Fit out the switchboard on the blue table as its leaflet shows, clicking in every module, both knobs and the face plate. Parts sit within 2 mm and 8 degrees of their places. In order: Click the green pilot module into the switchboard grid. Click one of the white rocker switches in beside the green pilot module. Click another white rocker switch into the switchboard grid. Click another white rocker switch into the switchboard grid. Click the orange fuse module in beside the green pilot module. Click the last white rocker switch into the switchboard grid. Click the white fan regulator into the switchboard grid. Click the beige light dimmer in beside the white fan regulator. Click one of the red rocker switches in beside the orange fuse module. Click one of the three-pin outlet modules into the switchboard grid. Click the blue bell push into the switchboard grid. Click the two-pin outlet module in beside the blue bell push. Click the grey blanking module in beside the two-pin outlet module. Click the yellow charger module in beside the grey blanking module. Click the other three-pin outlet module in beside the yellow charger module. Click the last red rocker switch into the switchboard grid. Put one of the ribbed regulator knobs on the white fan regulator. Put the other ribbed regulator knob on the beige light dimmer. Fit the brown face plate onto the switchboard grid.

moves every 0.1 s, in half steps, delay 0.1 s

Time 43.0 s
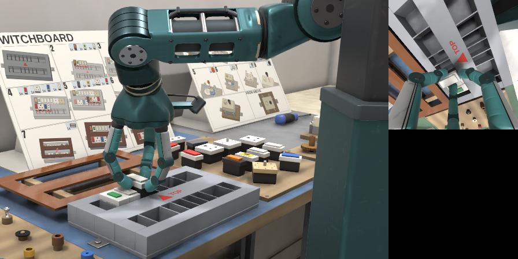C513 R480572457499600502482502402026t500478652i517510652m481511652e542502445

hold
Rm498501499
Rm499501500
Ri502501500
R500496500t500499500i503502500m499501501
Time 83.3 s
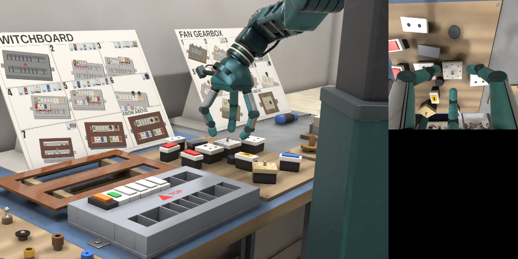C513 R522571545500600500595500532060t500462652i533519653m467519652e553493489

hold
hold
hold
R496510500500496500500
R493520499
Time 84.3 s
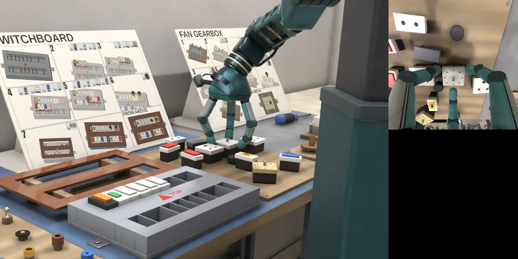C513 R521577544500600500594500535054t500465652i531518653m469518652e551490493

Rt500499500i500500499m504498500
Rm504498500
R500502500t500505499i493496498m505497499
Rt500511497i486492496m510494496
Rt500515495i481489493m515492493
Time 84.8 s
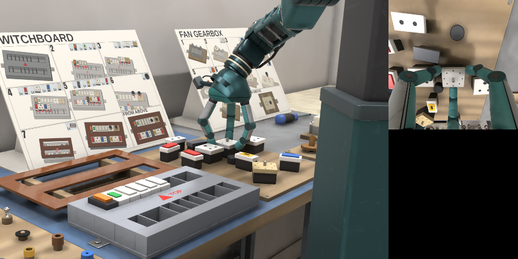C513 R521578544500600500594500535050t500465652i530518652m474515652e551490493

Ri483490494
Rm513493495
R500498500m512493495
R500486500
R500470500
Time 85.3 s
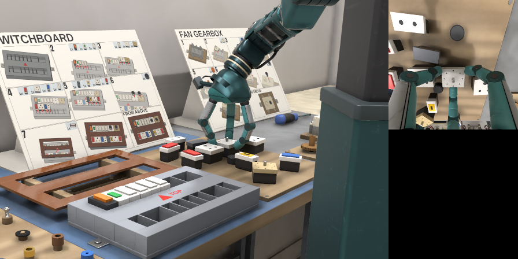C513 R521578544500600500594500535047t500467652i529517652m476514651e551490493

R499450498
R499436494
R494440483500502500500
R485456465499504498500
R475478439497506499500
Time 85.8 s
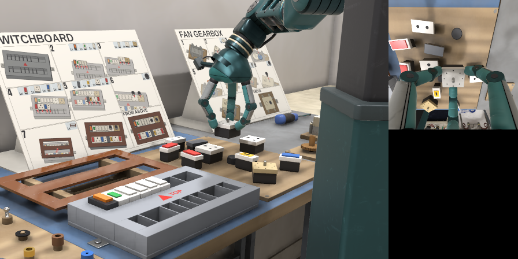C513 R520564542500600501594500534047t500467652i529517652m476514651e552496483

R465492417498508501500
R459500400500508500500
R455500393500506500500
R456500390
R454500391
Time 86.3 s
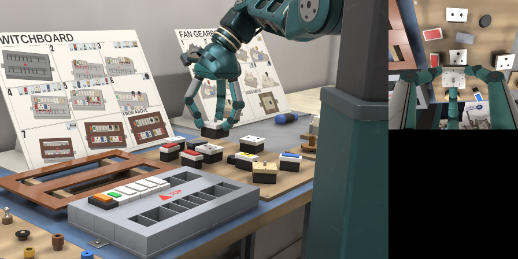C513 R512562522501600500596499529047t500467652i529517652m476514651e554502466

R455500393
R455500393500498500500
R455500393498496501500
R457502392499494503500
R460512402499492503500
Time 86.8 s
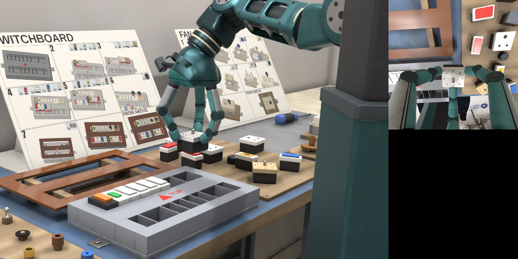C513 R500562494501600500596499530047t500467652i529517652m476514651e560504449

R466522416498492501500
R474522441
R484516463498498501500
R492510484i482490493m511494496
hold
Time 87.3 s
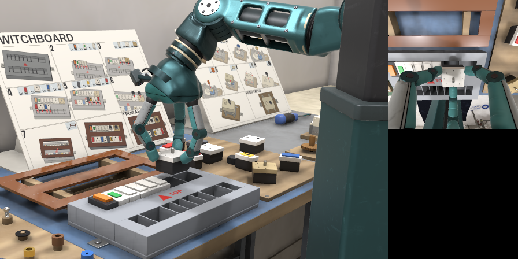C513 R492566475501600500594499534047t500467652i529517652m476514651e564504446

hold
hold
hold
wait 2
R499504498504498503500
R499510498505498502500
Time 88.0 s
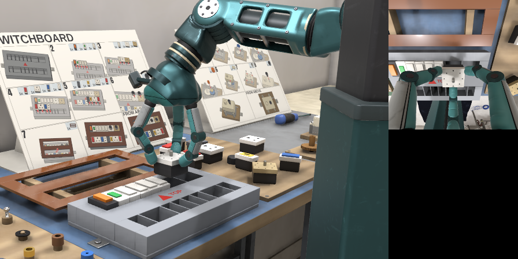C513 R492567474500600499594500534047t500467652i529517652m476514651e564504446

R501516497
R500518500
R500520500501500502500
R498516501
R500510500
